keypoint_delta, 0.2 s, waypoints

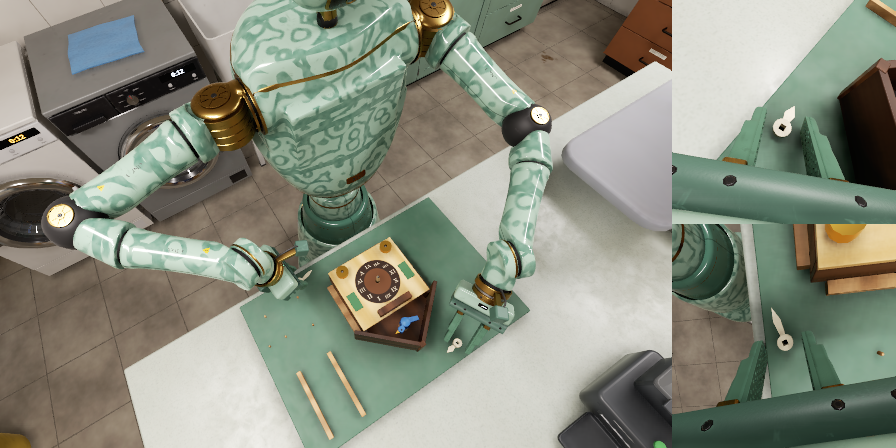R -142 747 264, 27 94 20, 61 -1 -79, 36. L 209 771 122, -38 71 -60, -85 0 53, 36. Base. Camera 808, -6 88 47, 100 7 0

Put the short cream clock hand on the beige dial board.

L500500500501501500501500500 B500500500
